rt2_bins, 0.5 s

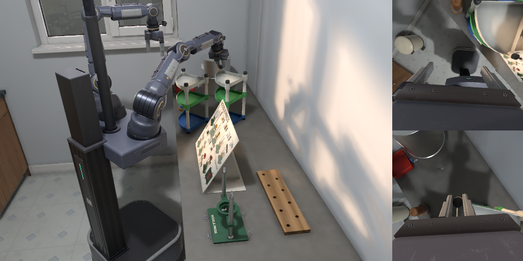R 763 -29 317, 45 18 -87, 35 -94 0, 22. L 415 164 443, 0 0 -100, 0 -100 0, 110. Base. Camera -700 -1262 936, 61 62 -49, 70 -72 -3

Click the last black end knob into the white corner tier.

0 128 128 111 127 127 128 255 127 128 128 128 128 128 0 128 128 128
